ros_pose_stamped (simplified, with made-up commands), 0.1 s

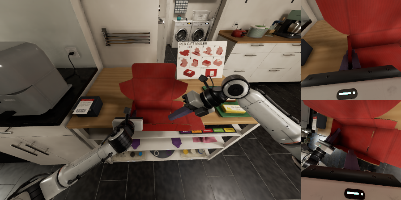R 429 -100 975, 13 59 -80, 12 -81 -58, 0. L 520 98 897, 86 0 -50, 0 -100 0, 9. Base. Head 0 45. Camera 152 0 1364, 71 0 -70, 0 -100 0
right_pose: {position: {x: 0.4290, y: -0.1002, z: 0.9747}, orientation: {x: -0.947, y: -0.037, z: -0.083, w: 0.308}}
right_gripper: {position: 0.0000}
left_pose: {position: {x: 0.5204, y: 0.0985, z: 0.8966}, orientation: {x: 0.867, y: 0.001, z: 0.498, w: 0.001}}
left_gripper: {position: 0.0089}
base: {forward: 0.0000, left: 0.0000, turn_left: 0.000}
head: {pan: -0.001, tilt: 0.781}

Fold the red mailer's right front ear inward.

right_pose: {position: {x: 0.3953, y: -0.1516, z: 0.9650}, orientation: {x: -0.935, y: -0.008, z: -0.063, w: 0.350}}
left_pose: {position: {x: 0.5203, y: 0.0985, z: 0.8965}, orientation: {x: 0.867, y: 0.002, z: 0.498, w: 0.001}}
left_gripper: {position: 0.0000}
base: {forward: 0.0000, left: 0.0001, turn_left: 0.000}
head: {pan: -0.004, tilt: 0.780}
